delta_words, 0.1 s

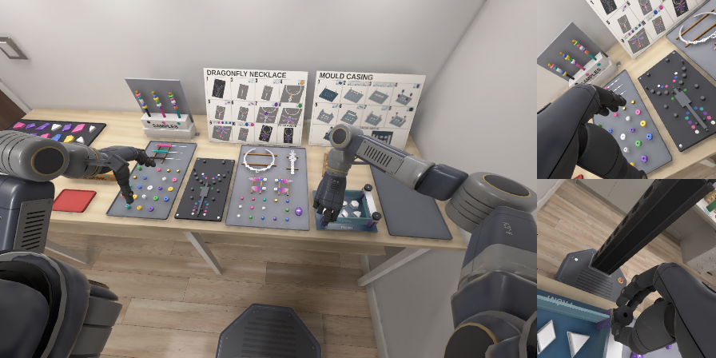R 187 581 312, 0 100 0, -29 0 -96, 20, tips 15 30 124, 24 65 125, 6 66 125, -10 40 65, -22 39 59. L -333 435 327, 0 100 0, -9 0 -100, 96, tips 15 12 123, 21 -106 124, 4 -106 125, -13 -107 122, -28 -104 102. Base. Camera 664, 0 80 61, 100 0 0

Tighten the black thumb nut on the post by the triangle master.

R down 1 cw 10 close 16t501509497i500496498m500494498r500500497l501500498 L right 0
